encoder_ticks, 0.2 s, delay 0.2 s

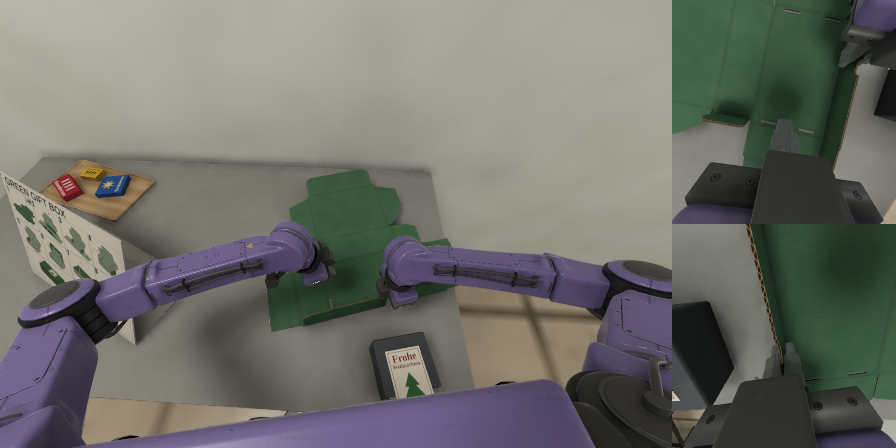R joints 54 57 94 125 -92 -96 1, 354 -176 40, 0 0 -100, 99 13 0, 7. L joints 60 31 96 111 -100 -80 21, 421 -27 94, 15 -36 -92, -98 -17 -10, 0. Torso joints 793. Base. Head -7 54. Camera 122 -9 719, 58 -7 -81, -12 -99 0
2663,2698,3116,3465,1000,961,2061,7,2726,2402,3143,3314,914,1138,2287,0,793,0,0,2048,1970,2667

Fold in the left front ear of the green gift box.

2661,2695,3115,3459,998,964,2055,0,2619,2652,3146,3554,868,1287,2201,0,794,0,0,2048,1970,2666
